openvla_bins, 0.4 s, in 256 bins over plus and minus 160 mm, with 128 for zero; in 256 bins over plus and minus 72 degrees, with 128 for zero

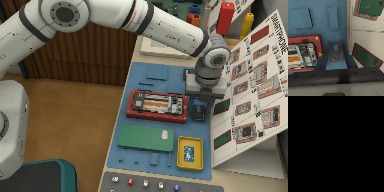R 174 39 869, -2 69 72, 99 11 -8, 45. Base. Camera 681, 2 -69 -72

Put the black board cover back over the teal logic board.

128 130 130 128 128 128 104 128 128 128
